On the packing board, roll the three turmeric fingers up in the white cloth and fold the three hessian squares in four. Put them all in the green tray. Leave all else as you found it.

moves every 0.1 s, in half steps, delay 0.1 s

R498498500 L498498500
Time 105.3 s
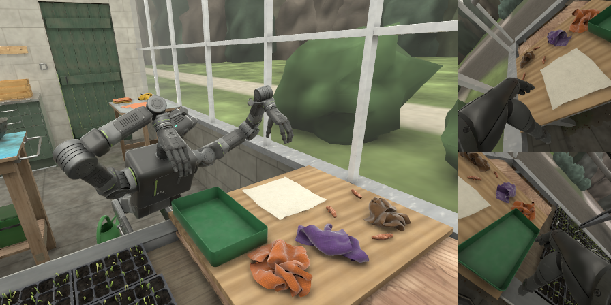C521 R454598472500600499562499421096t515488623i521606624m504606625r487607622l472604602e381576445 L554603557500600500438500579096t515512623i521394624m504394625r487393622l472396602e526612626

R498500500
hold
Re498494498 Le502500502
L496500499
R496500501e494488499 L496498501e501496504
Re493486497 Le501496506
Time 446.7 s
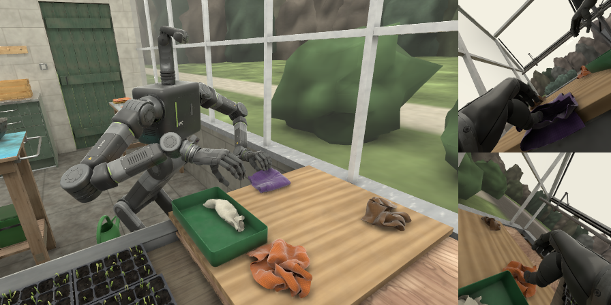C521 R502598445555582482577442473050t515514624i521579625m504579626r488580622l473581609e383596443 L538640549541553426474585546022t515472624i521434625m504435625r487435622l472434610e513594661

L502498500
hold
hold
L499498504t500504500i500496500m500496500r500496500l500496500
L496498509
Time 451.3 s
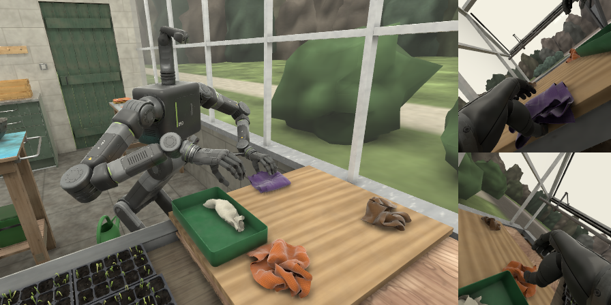C521 R502598445555582482577442473050t515514624i521579625m504579626r488580622l473581609e383596443 L541645544534574442463567564075t515498624i521408626m504408625r487408622l473408608e516593659

hold
L500500502t500495500i500502500m500504500r500503500l499504501
L499502504t500494500i500504500m500505500r500504500l499505501
L499502504t500494500m500505500r500504500l500504500
L499502504t500495500i500504500m500505500r500504500l500500499
L499502504t500495500i500504500m500505500r500504500l499498499
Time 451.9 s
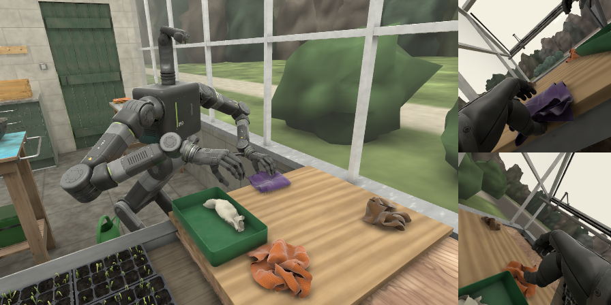C521 R502598445555582482577442473050t515514624i521579625m504579626r488580622l473581609e383596443 L540646545534574442463567564064t515492624i521412626m504414625r487412622l473417611e516593659

L499502504t500495500m500505500r500504500l499497498
Lt500496500i500504500m500505500r500505500l499497498
L498502502500500502500t500496500i500504500m500505500r500505500l499497498
L499502504t500496500i500504500m500505500r500505500l499492498
L499502504t500496500i500505500m500505500r500505500
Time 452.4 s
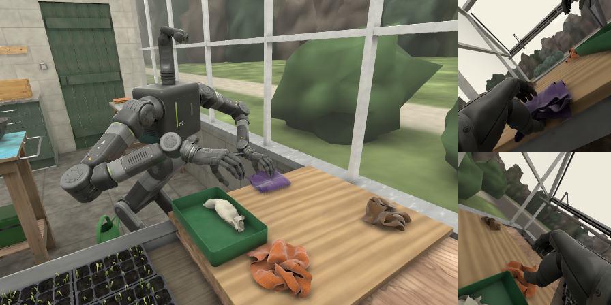C521 R502598445555582482577442473050t515514624i521579625m504579626r488580622l473581609e383596443 L540646545534574442463567564051t515486624i521418626m504422625r487419622l473418611e516593660

L499502504t500496500i500505500m500505500r500505500
L499502504t500496500i500505500m500505500r500506500
L499502504t500496500i500506500m500505500r500506500
L498502502t500496500i500506500m500505500r500506500
L498502502t500497500i500506500m500505500r500506500
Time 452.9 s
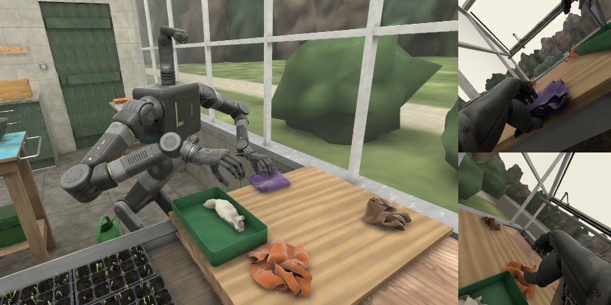C521 R502598445555582482577442473050t515514624i521579625m504579626r488580622l473581609e383596443 L539647547534574442463567564037t515480624i521427626m504430625r487428622l472410609e515593660

L499502504t500497500i500506500m500505500r500506500
L499502504t500497500i500506500m500505500r500506500
L498502502t500496500i500506500m500505500r500506500
L498502502t500496500i500506500m500505500r500506499
L499502504t500496500i500507500m500505500r500506499
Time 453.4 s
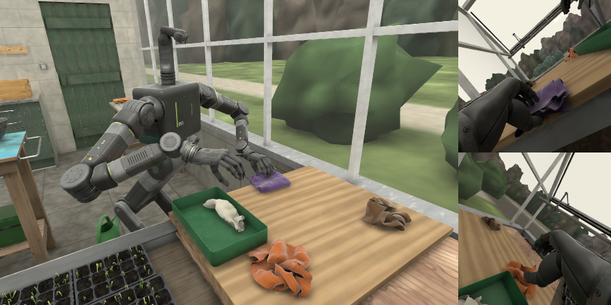C521 R502598445555582482577442473050t515514624i521579625m504579626r488580622l473581609e383596443 L538648547534574442463567564023t515475624i521436626m504438625r487438622l472410609e514593661

L499502504t500496500i500507500m500505500r500506500
L499502504t500496500i500507500m500506500
Lt500496500i500507500m500506500r500505500
L498502502t500496500i500507499m500506500r500506500
L499504504t499496500i500508498m500506500r500506500
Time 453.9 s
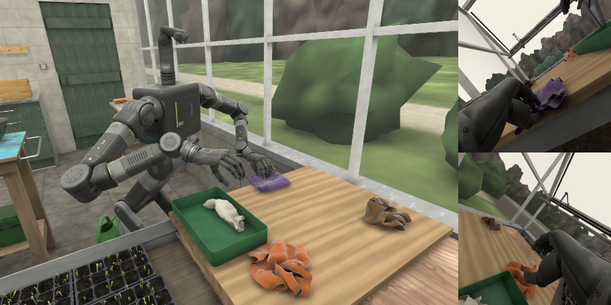C521 R502598445555582482577442473050t515514624i521579625m504579626r488580622l473581609e383596443 L538649548534574442463567564008t516469624i521446626m504446626r488446622l472410609e514593661

L499504504t499495500m500506499r500506500
L499502504t500495500m500505499
hold
Lt500492498i499504499
L500502502t501487496i499507497m501506497
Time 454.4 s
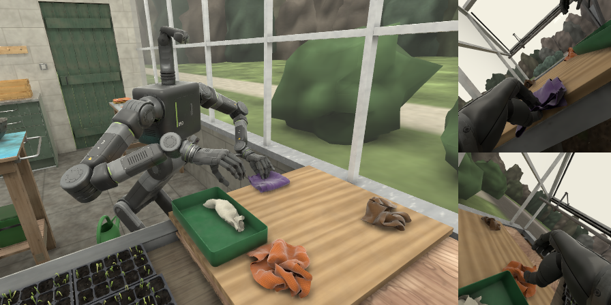C521 R502598445555582482577442473050t515514624i521579625m504579626r488580622l473581609e383596443 L537649549534574442463567564004t515469626i521450626m503450627r487452622l472410609e514593662

Lt501484495i499509497m501507497
hold
hold
hold
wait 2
R502500502504500499500
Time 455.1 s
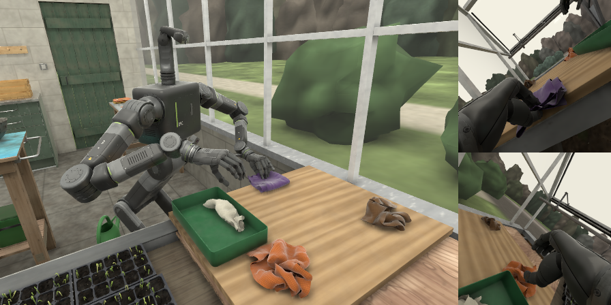C521 R502598445555582482577442473050t515514624i521579625m504579626r488580622l473581609e383596443 L537649549534574442463567564002t515468625i522451625m504450627r487452622l472410609e513593662

R503500507510500498500
R503500514518498497500e498496500
R504498520526498495500e494492499
R505498526535498493500e496494499
R506496531545498491500e494494499
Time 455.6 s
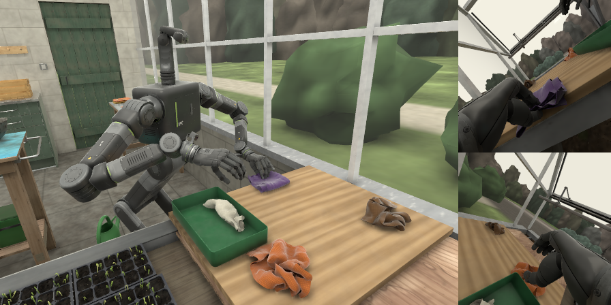C521 R502598450558582499576446463050t515514624i521579625m504579626r488580622l473581609e383596443 L537649549534574442463567564002t515468625i522451625m504450627r487452622l472410609e513593662

R507494535553498492500e494494499
R505488538562500492500e494494499
R504484540571500490500e490492500 L500502500
R504476540580500491500e490492500
R503466536586502491500e492492500
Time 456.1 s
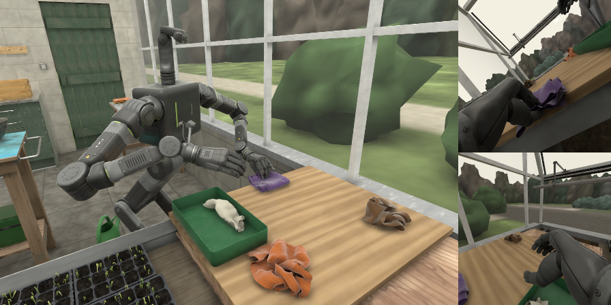C521 R504593463564562546572471437050t515514624i521579625m504579626r488580622l473581609e381594443 L537649549534574442463567564002t515468625i522451625m504450627r487452622l472410609e513593662

R502460532595504494500e492492500
R501452526601504495500e492490500
R499446516607506497500e490490500
R499442504614506500500e492490500
R500440490618506499500e489488498
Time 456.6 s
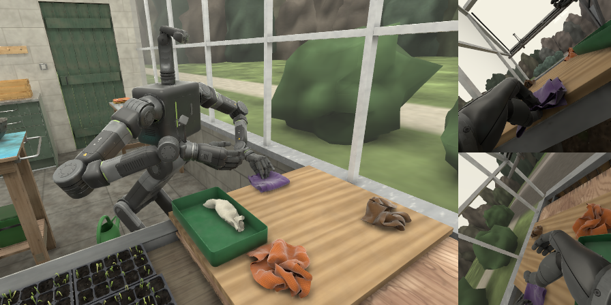C521 R503578469568496573569536437050t515514624i521579625m504579626r488580622l473581609e378592443 L537649549534574442463567564002t515468625i522451625m504450627r487452622l472410609e513593662

R499442476620506501500e489486498
R499446464627506504500e490486500
R499452451631506505500e492488500
R499462443629504505500e492490500
R500474435629504503500
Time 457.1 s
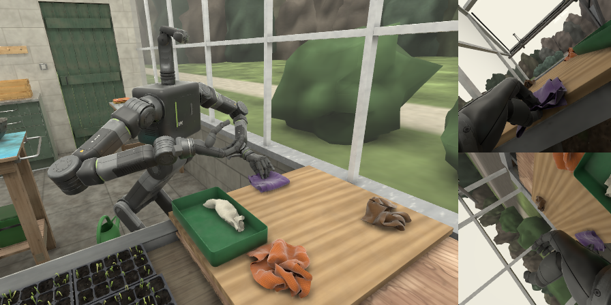C521 R503562457573435522565576508050t515514624i521579625m504579626r488580622l473581609e376588443 L537649549534574442463567564002t515468625i522450625m504450627r487452622l472410609e513593662

R498482429633506503500
R496496429631504501500
R497508431628504499500
R495518434626506498500
R494524440622506497500
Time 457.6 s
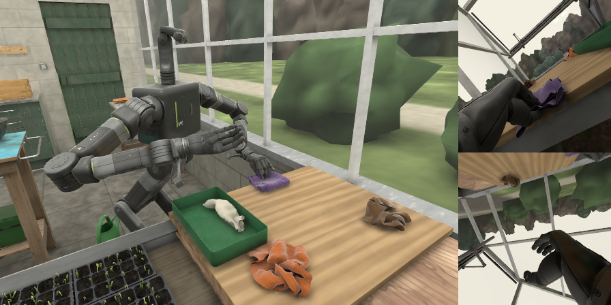C521 R502562434573459445566520573050t515514624i521579625m504579626r488580622l473581609e374585443 L537649549534574442463567564002t515468625i522451625m504450627r487452622l472410609e513593662

R493530444619506495500e491484498
R493534453613508492500e495484497
R495538462604510492500
R493538467600512493500
R493536473592514492500e493488497
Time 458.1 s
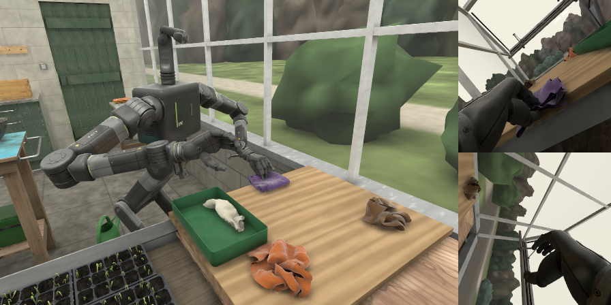C521 R499575421568526431569446548050t515514624i521579625m504579626r488580622l473581609e372582442 L537649549534574442463567564002t515468625i522451625m504450627r487452622l472410609e513593662

R492534481584514492500e495486497
R491532485578514491500e496490499
R494528489568514491500e498492498
R495526493558512493500
R495522493550512494500
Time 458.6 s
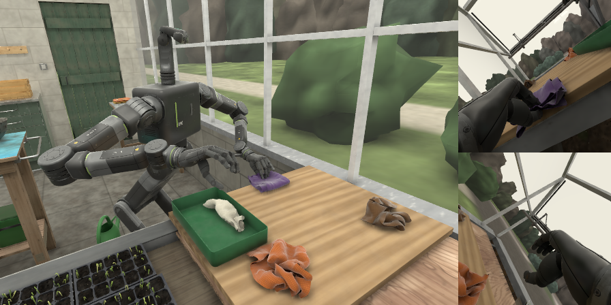C521 R497585418564562455567426492050t515514624i521579625m504579626r488580622l473581609e372580442 L537649549534574442463567564002t515467625i522451625m504450627r487452622l472410609e513593662

R495516495540510496500e500498500
R498510498530508496500e500492498
R500508498520506498500
R500506500512504500500
hold
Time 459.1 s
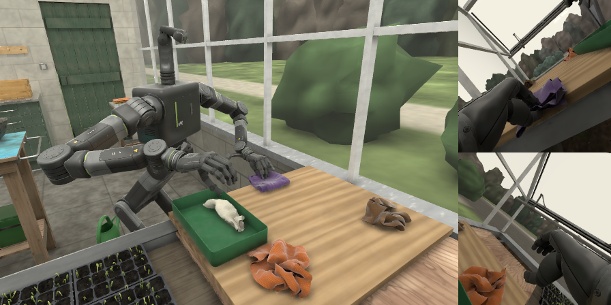C521 R495588417563571468563429468050t515514624i521579625m504579626r488580622l473581609e371579442 L537649549534574442463567564002t515468625i522451625m504450627r487452622l472410609e513593662

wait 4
R504498499
hold
R504500499
hold
hold
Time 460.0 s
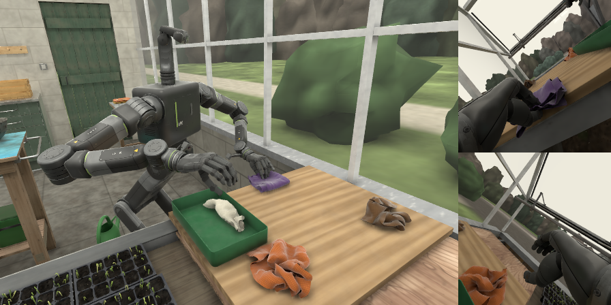C521 R496589417563571468563429468050t515514624i521579625m504579626r488580622l473581609e372579441 L537649549534574442463567564002t515468625i522451625m504450627r487452622l472410609e513593662

hold
Le493508503
Le477520509
Le465528511
Le463528509
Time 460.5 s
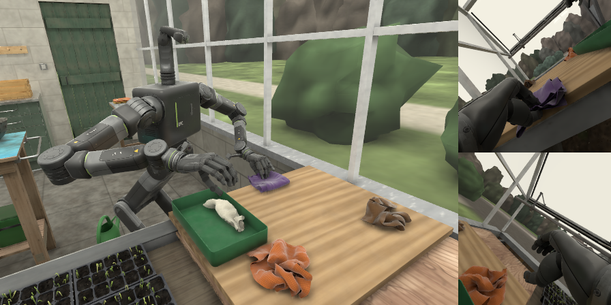C521 R496589417563571468563429468050t515514624i521579625m504579626r488580622l473581609e372579441 L537649549534574442463567564002t515468625i522451625m504450627r487452622l472410609e509596663

Le463530507
Le461532508
Le458532506
Le458532502
Le455532501
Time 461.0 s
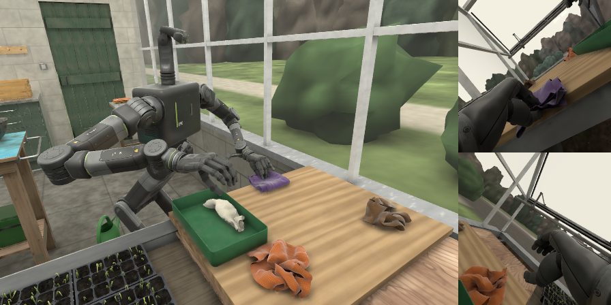C521 R496589417563571468563429468050t515514624i521579625m504579626r488580622l473581609e372579441 L537649549534574442463567564002t515468625i522451625m504450627r487452622l472410609e499604665

Le455532499
Le456530496
Le460528496
Le464526495
Le470522494
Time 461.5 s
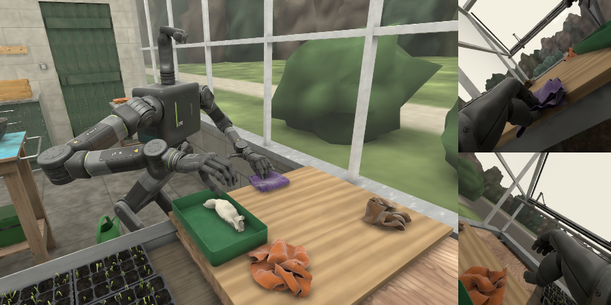C521 R496589417563571468563429468050t515514624i521579625m504579626r488580622l473581609e372579441 L537649549534574442463567564002t515468625i522451625m504450627r487452622l472410609e488611664

Le474518493
hold
Le480512494
hold
Le483512495
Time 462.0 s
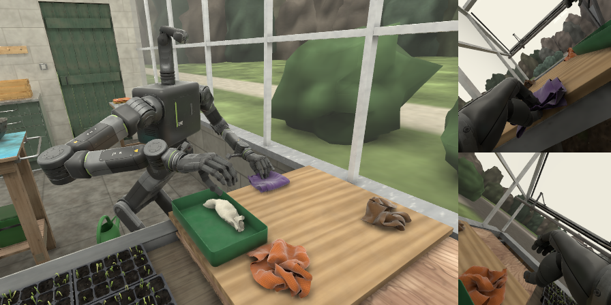C521 R496589417563571468563429468050t515514624i521579625m504579626r488580622l473581609e372579441 L537649549534574442463567564002t515468625i522451625m504450627r487452622l472410609e483614663

hold
Le487508494
L502496500498500498500
L502488500495500497500
L502480498491500496500
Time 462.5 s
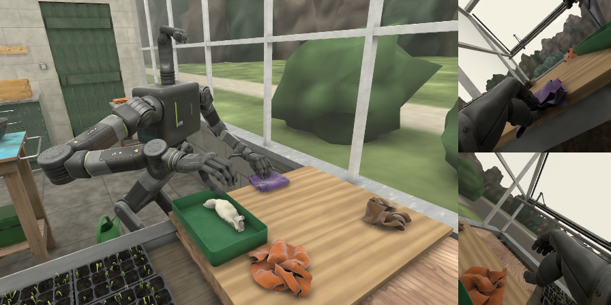C521 R496589417563571468563429468050t515514624i521579625m504579626r488580622l473581609e372579441 L537648549535573441464568563001t515467625i522451625m504451627r487453622l472410609e479617662

L503470495487502494500
L503462493486502492500
L500460492486502492500
L498462490484502493500
L496464489484502493500
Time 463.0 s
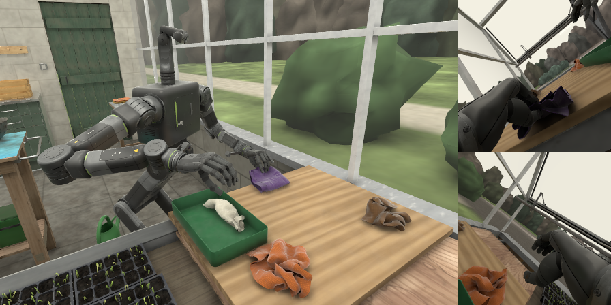C521 R496589417563571468563429468050t515514624i521579625m504579626r488580622l473581609e372579441 L537638547538562432470578555001t515467625i522450626m504451627r488453622l472410609e473620660

L493464487487508494500
L491462483491518496500
L488462480493522497500
L484462479494524499500
L479460478494526499500
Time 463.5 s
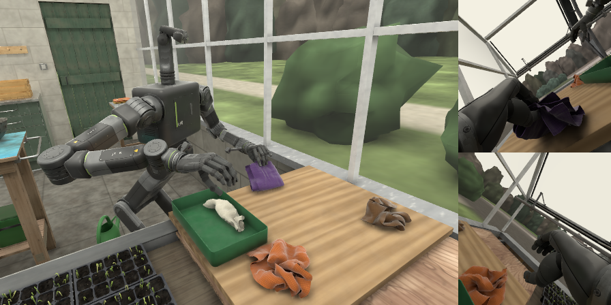C521 R496589417563571468563429468050t515514624i521579625m504579626r488580622l473581609e372579441 L533628541529555421481584551001t515467625i522450626m504451627r488453622l472410609e481618660

L479460476494526499500
L479462474496526499500
L479462474496526499500
L479462474494526501500
L479464474494526501500
